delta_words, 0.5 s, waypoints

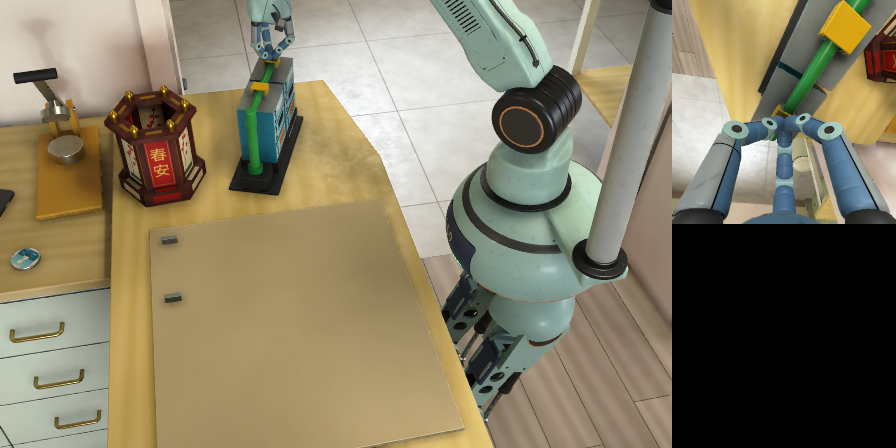R -134 836 1366, 0 100 0, -98 0 18, 0, tips 0 -7 144, 6 4 144, -6 4 144. Base. Camera 1046, 0 70 71, 100 -1 0

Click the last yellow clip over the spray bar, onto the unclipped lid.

R left 1 down 3 away 1 tipaway 0t500504499i493495496m507495496 B500500500
